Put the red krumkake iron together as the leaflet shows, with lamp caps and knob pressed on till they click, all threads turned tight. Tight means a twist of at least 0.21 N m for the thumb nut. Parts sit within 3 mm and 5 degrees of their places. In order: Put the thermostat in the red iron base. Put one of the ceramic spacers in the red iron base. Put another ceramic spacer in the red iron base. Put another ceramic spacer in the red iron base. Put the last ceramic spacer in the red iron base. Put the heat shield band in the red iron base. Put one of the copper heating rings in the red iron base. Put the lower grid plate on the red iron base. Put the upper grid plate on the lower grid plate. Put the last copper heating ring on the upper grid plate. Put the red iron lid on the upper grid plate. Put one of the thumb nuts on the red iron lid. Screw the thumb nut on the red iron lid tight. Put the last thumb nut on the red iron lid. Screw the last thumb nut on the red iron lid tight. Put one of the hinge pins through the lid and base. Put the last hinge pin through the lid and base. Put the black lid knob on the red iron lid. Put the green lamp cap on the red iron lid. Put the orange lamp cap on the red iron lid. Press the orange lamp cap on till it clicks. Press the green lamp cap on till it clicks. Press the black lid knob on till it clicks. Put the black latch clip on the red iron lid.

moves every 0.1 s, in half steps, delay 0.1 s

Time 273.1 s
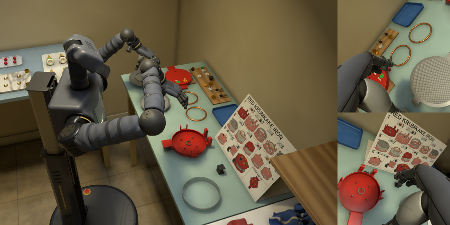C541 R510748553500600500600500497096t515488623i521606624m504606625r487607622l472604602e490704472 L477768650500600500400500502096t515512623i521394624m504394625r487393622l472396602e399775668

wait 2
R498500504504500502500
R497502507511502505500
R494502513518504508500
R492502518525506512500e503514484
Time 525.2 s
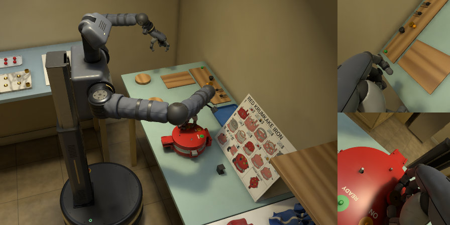C541 R532803568500600500409500459012t517528606i518566607m506543573r490540565l479539558e514734518 L494776712500600500400500497042t515493618i515414620m507457574r490460566l479461559e392742729

R502500500500564500500i501492497m500500497r500500497l501501497
R502500500502594500500t501507498m500500497r500500497l501500497e484506446
R502500498502606500500m500500497
R502498498500606500500m500500497r500500497l500500498e470502425
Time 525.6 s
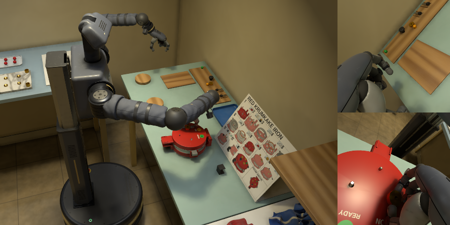C541 R532803568501600500400501508011t517528606i518565607m506543569r490540561l479539555e512736512 L494776712500600500400500497042t515493618i515414620m507457574r490460566l479461559e392742729

R502500500500606502500m500500497r500501497l500500498
R502500500502606500500e455492419
R500500498502606500500m500500497r500501498l500501498
R500498498500606500500
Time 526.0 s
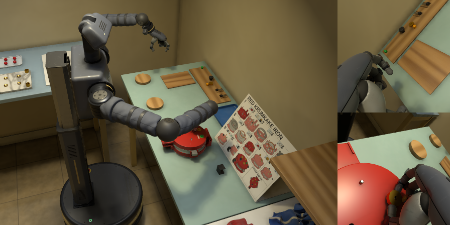C541 R533803567500600500443500582011t517528606i518565607m506543566r490541558l479540553e502735491 L494776712500600500400500497042t515493618i515414620m507457574r490460566l479461559e392743729

R500500498500606500500e446484434
R500500498502596500500m500501498r499501499l500501499
R498498500502580498500e463468465
R498500500500568498500e475460483
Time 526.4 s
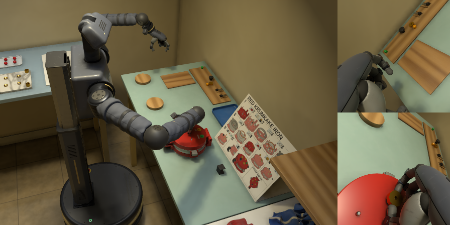C541 R533803567500600500503500600011t517528606i518565607m506544563r490541557l479541552e494732482 L494776712500600500400500497042t515493618i515414620m507457574r490460566l479461559e392742729

R500500500500564500500m500501500r500501499l500501499
R498500500500560500500e488484492
R498500500500558500500e490514486
R498500500500558500500e494532488
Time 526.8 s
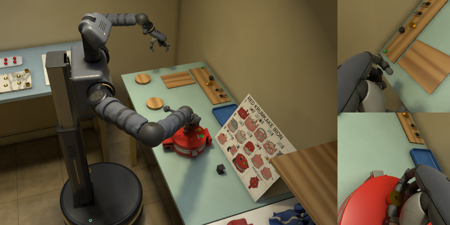C541 R533803567500600500547500588012t517528606i517565607m506545563r490542556l478542551e489726479 L494776712500600500400500497042t515493618i515414620m507457574r490460566l479461559e392742729

R500500498498566500500e502542496
R500500498498578500500
R502500498498588498500
R502500500498596498500
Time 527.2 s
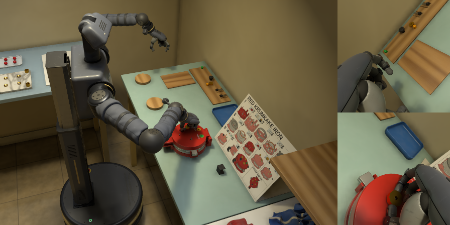C541 R532803567499600500585501553012t517528606i517565607m506545563r490542556l478542551e489733477 L494776712500600500400500497042t515493618i515414620m507457574r490460566l479461559e392742729

R500500500500602500500
R502500500498606500500e569502586
R502500500498608500500
R500500500496608500500
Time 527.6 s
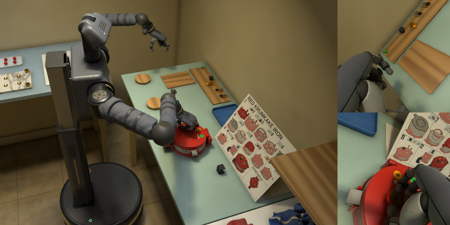C541 R532803567499600502596501472012t517528606i518565607m506545563r490542556l478542551e504735494 L494776712500600500400500497042t515493618i515414620m507457574r490460566l479461559e392742729

R500500500496608500500e551506598
R500500502496608500500e541472595
R500500500496598500500t501505498i501495498r500501500e529454589
R500498500496560502500t500501500i500498500r500501500e514466552
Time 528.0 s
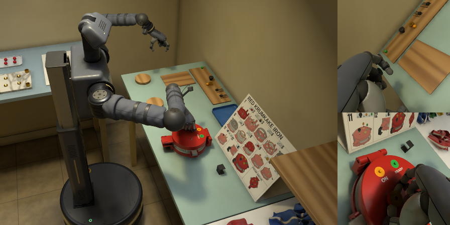C541 R532803567501600501550500413012t517528606i518565607m506545563r490542556l478542551e512731513 L493776712500600500400500497042t515493618i515414620m507457574r490460566l479461559e392742729

R502498500498522502500t500499500i500501500r500499500
Rt500497500i500502500r500499500
Rt500497500i500503499
hold
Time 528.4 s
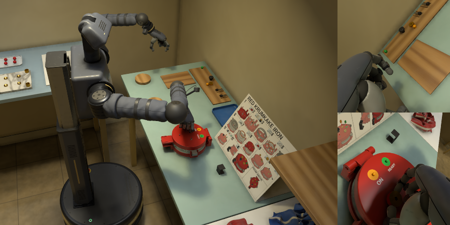C541 R532803567500600501542500409015t517526607i517567608m506545563r490542556l478542550e513730515 L494776712500600500400500497042t515493618i515414620m507457574r490460566l479461559e392742729

R500500500500490500500i500501500
R500500498500452500500
R502500496500414500500m500499503r500499502l500499502e478480447
R500500496500398500500m500500506r500499503l501498505
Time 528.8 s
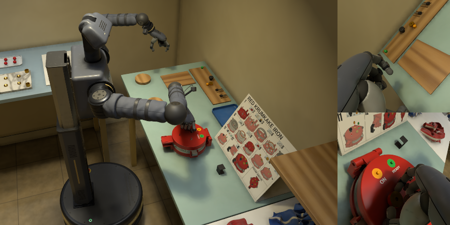C541 R532803567500600500562500421017t517525607i517569607m506545563r490542556l478542550e512729513 L494776712500600500400500497042t515493618i515414620m507457574r490460566l479461559e392742729

R500498498500396500500m500500506r500499503e462484421
R502498500500394500500m500499504
R502500500500394500500m500499503r500500502l500499502
R502502498500394500500l500500502e435504410
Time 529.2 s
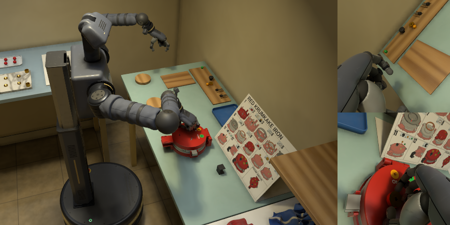C541 R532803567499600500599501487017t517525607i517569607m506544570r490541560l479540555e504726497 L494776712500600500400500497042t515493618i515414620m507457574r490460566l479461559e392742729

R502500500502396500500m500500503r500500502l500500502
R502498502502408500500m500500503r500500502e452490449
R502500500502420500500r500500502l501499502e469476475
R502500500502428500500r500500502l500500502
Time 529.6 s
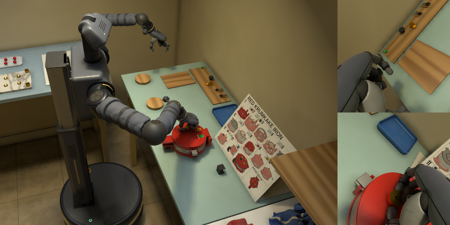C541 R532803567500600499579501562017t517525607i517569607m506544573r490541562l478539558e491724481 L494776712500600500400500497042t515493618i515414620m507457574r490460566l479461559e392742729

R502498500502436500500m500500501r500500502
R502498500500444500500i499501500r500500502l500500501e498496500
R502500502500448498500r500500502e502522496
R502500502500444500500e504548490
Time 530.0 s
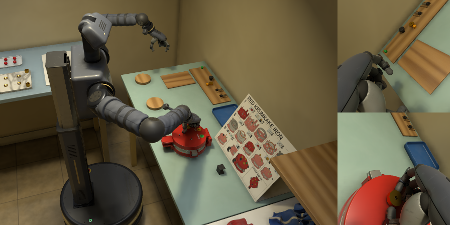C541 R533803567500600499550501587017t517525607i517569607m506544574r490541565l478539559e490721480 L494776712500600500400500497042t515493618i515414620m507457574r490460566l479461559e392742729

R500500500500438500500e508558494
R500500500500432500500
R498500502502426500500
R498500504502412500500
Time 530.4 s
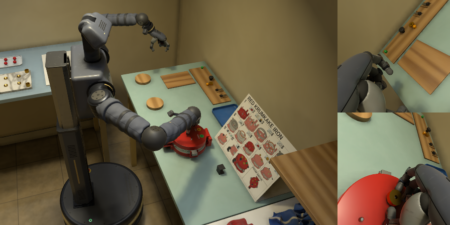C541 R533803567500600500498500600017t517525607i517570607m506544574r490541566l478539559e493733481 L494776712500600500400500497042t515493618i515414620m507457574r490460566l479461559e392742729

R498500502500400500500e552518558
R500500502500394500500
R500500502500394500500e557508580
R498500502500394500500
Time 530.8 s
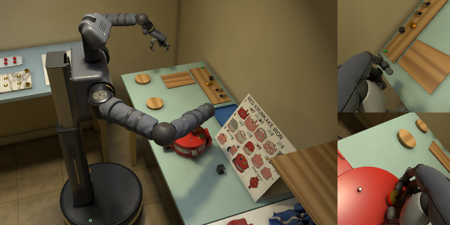C541 R533803567500600500437500578017t517525607i517570607m506544574r490541566l478539559e501736490 L494776712500600500400500497042t515493618i515414620m507457574r490460566l479461559e392742729

R496500500498392498500e545502583
R496500500498392498500e539496583
R498500500498394498500
R500502498498394498500e524488571
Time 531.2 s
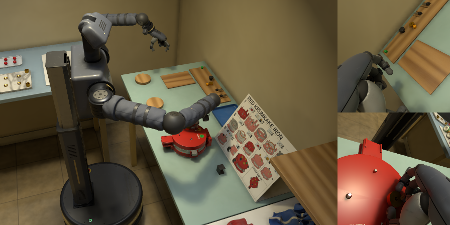C541 R532803568500600501401500511017t517525607i517570607m506544574r490541566l478539559e511737507 L494776712500600500400500497042t515493618i515414620m507457574r490460566l479461559e392742729

R500502498498406498500
R500498498498446500500
hold
R500500498498498498500
